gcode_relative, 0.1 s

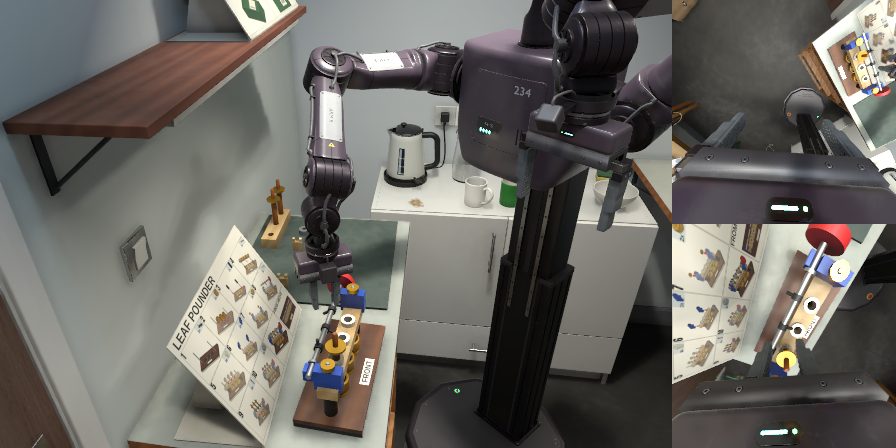R 548 -98 224, 0 0 -100, -93 36 0, 33. L 431 300 575, 0 0 -100, 0 -100 0, 110. Base. Camera 1044 599 930, -52 -68 -52, -78 63 -4

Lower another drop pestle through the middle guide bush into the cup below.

T1 G91 G1 X-9.6 Y-22.9 Z1.1 A0.2 B0.0 C0.7 S32.9
T2 G91 G1 X0.1 Y-0.3 Z0.0
